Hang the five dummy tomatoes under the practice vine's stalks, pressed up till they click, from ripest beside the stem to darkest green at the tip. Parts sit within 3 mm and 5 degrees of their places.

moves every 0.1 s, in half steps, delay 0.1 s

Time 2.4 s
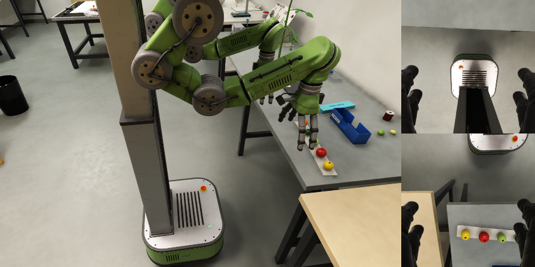C539 R577620398500600500487500599126t518426647i518574647m482574647r482426647e504585396 L564626473500600500513500401126t518574647i518426647m482426647r482574647e492585492

hold
hold
hold
hold
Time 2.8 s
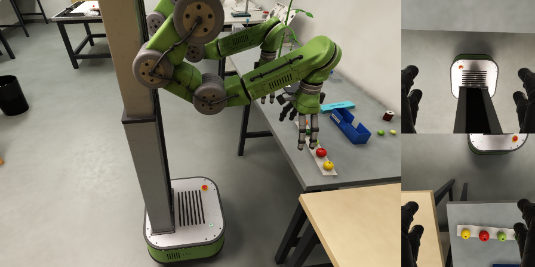C539 R577620398500600500488500599126t518426647i518574647m482574647r482426647e505585398 L565625473500600500512500401126t518574647i518426647m482426647r482574647e494585494

hold
hold
hold
hold
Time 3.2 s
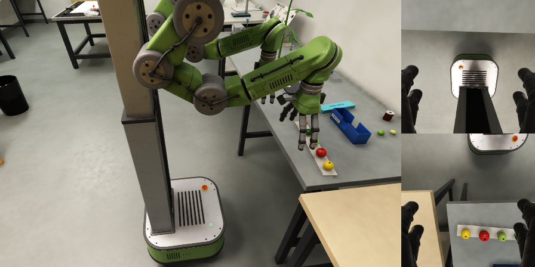C539 R577620398500600500488500599126t518426647i518574647m482574647r482426647e505585398 L565626473500600500512500401126t518574647i518426647m482426647r482574647e495585494

hold
hold
R508498500500504500500 L500500498506508493500t500497500i500503500m500503500r500497500
R521498498500506500500 L505502495512516484500t500492500i500509500m500509500r500491500
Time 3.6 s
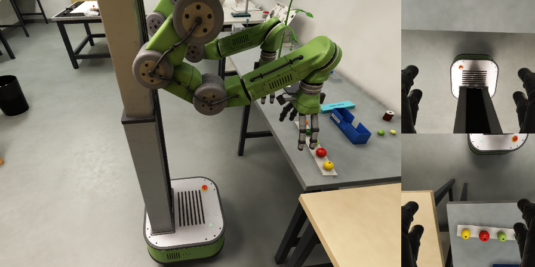C539 R577620398500600500488500599126t518426647i518574647m482574647r482426647e505585398 L565625473500600500511500401126t518574647i518426647m482426647r482574647e495585494

R531500488500510500500 L513508488520528476500t500488500i500512500m500512500r500488500
R534500475500514500500 L524514483528538467500t500489500i500511500m500511500r500489500
R523498462500516500500 L542522476535546461500t500492500i500511500m500511500r500489500
R505498450500516498500 L557528474541550454500t500494500i500511500m500511500r500489500
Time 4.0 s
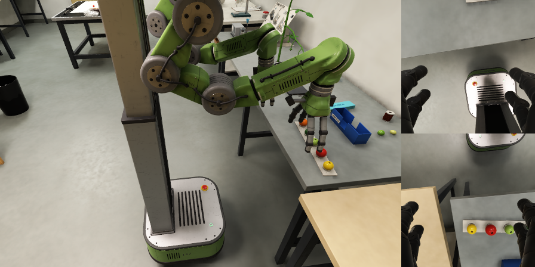C539 R584620395499600500497500600126t518426647i518574647m482574647r482426647e512585398 L570628471521597514490517402106t518561647i518439647m482439647r482561647e491589494

R494498445498516498500 L570528470542552450500t500495500i500511500m500511500r500489500
R489498446498516500500 L577526466538552447500t500495500i500511500m500511500r500489500
R489498448498516500500 L578518462537554445500t500493500i500511500m500511500r500489500
R489500448500516500500 L575510455533554442500t500492500i500511500m500511500r500489500
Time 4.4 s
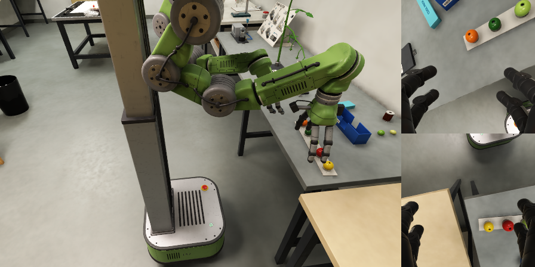C539 R583620383500600500509500600126t518426647i518574647m482574647r482426647e512585396 L587633464559576526469551420086t518554647i518452647m482452647r482548647e489597494

R487498448500516500500 L572500450531556441500t500491500i500512500m500512500r500488500
R484498450498516500500 L569492446527558440500t500491500i500512500m500512500r500488500
R482498449498516500500 L561488444527560440500t500491500i500505500m500505500r500495500
R480498451498516500500 L551484444527560442500t500492500i500505500m500505500r500495500
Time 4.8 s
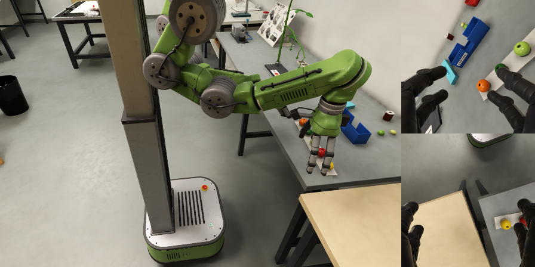C539 R581620373500600500520500598126t518426647i518574647m482574647r482426647e512585394 L603632453591541509470580448062t518543647i518465647m482465647r482535647e487604496

R478498450500516500500 L539484445528562447500t500490500
R479500455500514500500 L528486447531564452500t500494499i500513498m500513498r500487498
R483498466498512500500 L512494454535566461500t500498500i500501500m500501500r500499500
R488498479498508500500 L498502461542566468500t500497499i500502499m500502499r500498499
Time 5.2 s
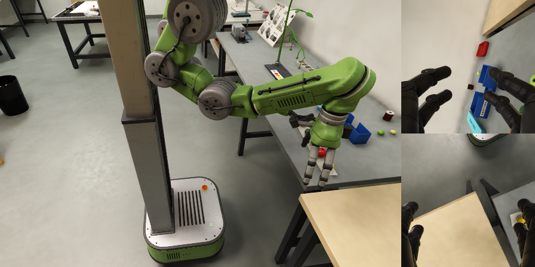C539 R577620362500600501531499595126t518426647i518574647m482574647r482426647e512585392 L611628440596508472485596478045t518534647i518472646m482472646r482527646e486609497

R494498490 L484508468551564474500t500498500i500495500m500495500r500505500
L477512474560558480500i500497500m500497500r500503500
R498498502 L471518481567550486500
L470522485572542491500
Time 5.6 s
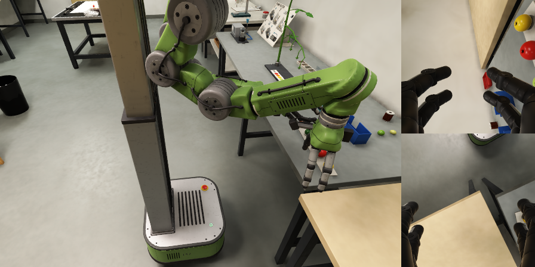C539 R576620360500600500533500594126t518426647i518574647m482574647r482426647e511585392 L608630432577512438500598519046t518532646i518469646m482469646r482530646e487612496

L477520485577532492500
L485518484582520491500
L496516483582510489500
L505512479583502485500
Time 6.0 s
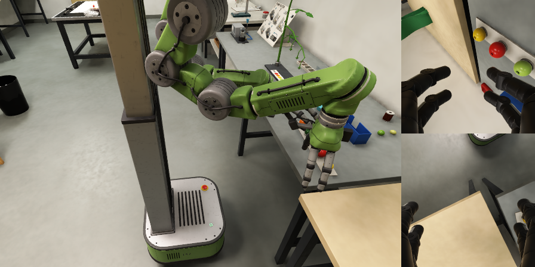C539 R576620360500600500533500594126t518426647i518574647m482574647r482426647e511585392 L603636428566543439514573567047t518532646i518469646m482469646r482531646e489607495

L512512474582492481500
L519512471579486476500
L519510471569484474500
L514508474557486476500
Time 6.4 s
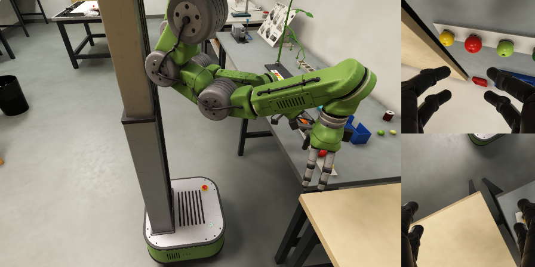C539 R576620360500600500533500594126t518426647i518574647m482574647r482426647e511585392 L606639424576559473516523596047t518532646i518469646m482469646r482531646e496603489

L509510475534492487500
L509514477517498498500
L505510487
L501504496
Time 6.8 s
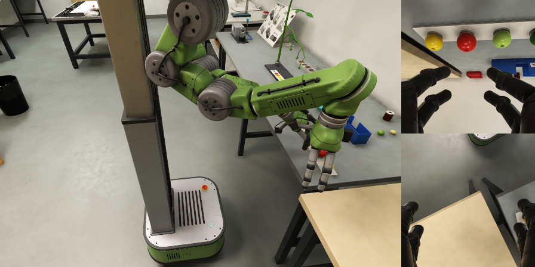C539 R576620360500600500533500594126t518426647i518574647m482574647r482426647e511585392 L609642419581557490513500599047t518532646i518469646m482469646r482531646e503602480

hold
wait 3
R498498502 L498498502
hold
hold
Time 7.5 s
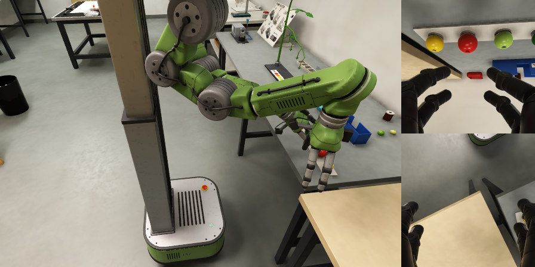C539 R576620360500600500533500594126t518426647i518574647m482574647r482426647e511585392 L609642419581558490513500599047t518532646i518469646m482469646r482531646e503602479

L504506501
L512520501
R498498502 L525540497
R498498502 L536556496
L540560494
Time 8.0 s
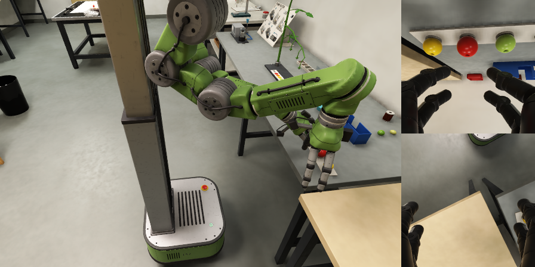C539 R576620360500600500533500594126t518426647i518574647m482574647r482426647e511585392 L612647418581558490513500599047t518532646i518469646m482469646r482531646e506602478

L534554495
L523538497
L513522499
L504508501
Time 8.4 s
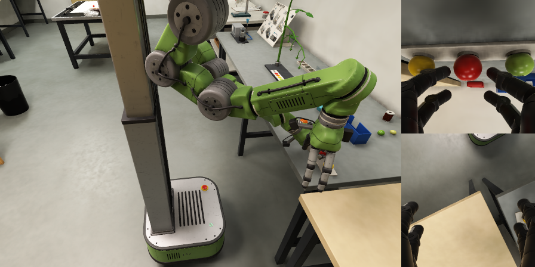C539 R576620360500600500533500594126t518426647i518574647m482574647r482426647e511585392 L620658417581558490513500599047t518532646i518469646m482469646r482531646e513602473

L500502502
hold
hold
L498498500t500498500i500502500m500502500r500498500
L496498499t500492500i500508500m500508500r500492500
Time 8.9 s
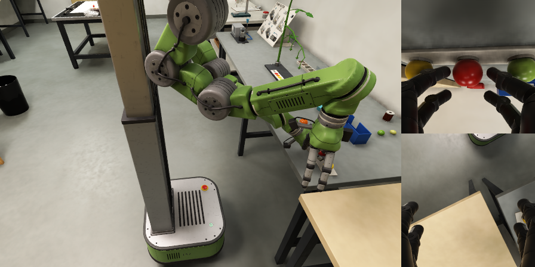C539 R576620360500600500533500594126t518426647i518574647m482574647r482426647e511585392 L621659417581557490513500599047t518532646i518469646m482469646r482531646e514602472

Lt500488500i500511500m500511500r500488500
Lt500488500i500511500m500511500r500489500
Lt500501500i500499500m500511500r500489500
Lt500489496i500516495m500512496r500488496
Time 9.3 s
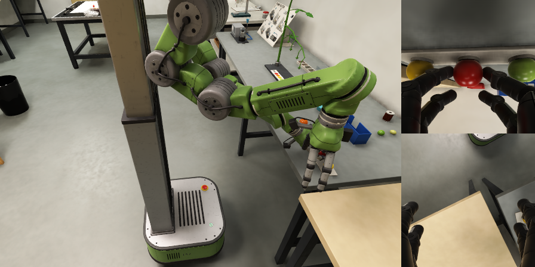C539 R576620360500600500533500594126t518426647i518574647m482574647r482426647e511585392 L620659417581557490513500599034t518525647i518474647m482478646r482521646e513602472

Lt500478490i500533485m500525487r500475487
Lt500468485i500544477m500533479r500467479
Lt500470486m500525484r500475484
Lt500468485i500544476m500522487r500478487
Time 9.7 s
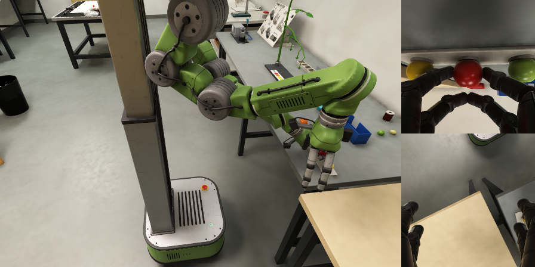C539 R576620360500600500533500594126t518426647i518574647m482574647r482426647e511585392 L620659417581558490513500599032t518523646i518476646m482495640r482505640e514602472

hold
hold
Lm500485506r500515506
hold
Lr500515505
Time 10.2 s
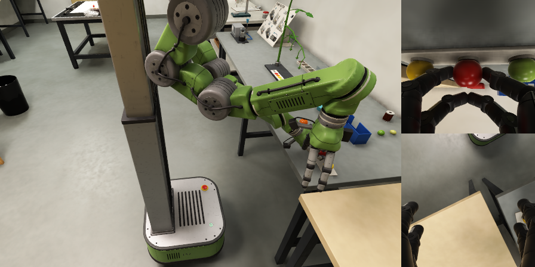C539 R576620360500600500533500594126t518426647i518574647m482574647r482426647e511585392 L620659417581558490513500599031t518523646i518475646m482492642r482508642e513602472

Lm500491503r500514503
hold
hold
hold
